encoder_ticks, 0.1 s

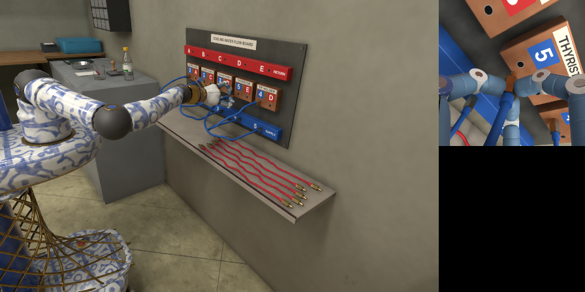R joints 73 97 89 105 14 -34 -48, 731 -165 990, 98 1 -19, 10 -86 50, 11, tips 0 -15 131, 11 5 131, -12 6 132. Torso joints 515. Base. Camera 7 -992 1314, 56 69 -46, 79 -61 4
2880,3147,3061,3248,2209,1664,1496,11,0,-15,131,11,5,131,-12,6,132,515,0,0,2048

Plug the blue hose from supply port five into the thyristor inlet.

2871,3142,3064,3239,2213,1658,1499,0,-1,3,116,-8,-6,114,12,-9,105,515,0,0,2048
